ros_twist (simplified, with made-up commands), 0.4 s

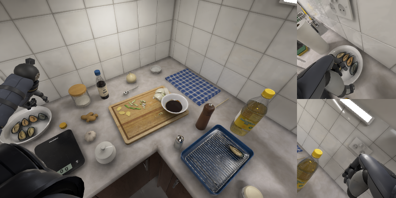R 586 -328 317, 40 -8 -92, 89 -20 40, 0, tips 21 44 80, 17 48 125, 6 44 74, -10 40 66, -22 39 60. L 321 724 136, 28 2 -96, 66 -73 18, 27, tips 16 -18 124, 15 -76 126, 7 -43 74, -10 -40 66, -22 -39 60. Base. Head 25 46. Camera 123 34 649, 63 29 -72, 42 -91 0

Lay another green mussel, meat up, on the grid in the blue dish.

right_twist: {linear: {x: 0.000, y: 0.000, z: 0.000}, angular: {x: 0.00, y: 0.00, z: 0.00}}
right_gripper: {position: 0.000}
right_thumb: {thumb_x: 0.000, thumb_y: 0.000, thumb_z: 0.000}
right_index: {index_x: 0.000, index_y: 0.000, index_z: 0.000}
right_middle: {middle_x: 0.000, middle_y: 0.000, middle_z: 0.000}
right_ring: {ring_x: 0.000, ring_y: 0.000, ring_z: 0.000}
right_little: {little_x: 0.000, little_y: 0.000, little_z: 0.000}
left_twist: {linear: {x: -0.190, y: 0.026, z: -0.082}, angular: {x: 0.37, y: 0.17, z: 0.52}}
left_gripper: {position: 0.027}
left_thumb: {thumb_x: 0.000, thumb_y: 0.000, thumb_z: 0.000}
left_index: {index_x: 0.000, index_y: 0.000, index_z: 0.000}
left_middle: {middle_x: 0.000, middle_y: 0.000, middle_z: 0.000}
left_ring: {ring_x: 0.000, ring_y: 0.000, ring_z: 0.000}
left_little: {little_x: 0.000, little_y: 0.000, little_z: 0.000}
cmd_vel: {linear: {x: 0.000, y: 0.000}, angular: {z: 0.000}}
head: {pan: 0.00, tilt: 0.00}
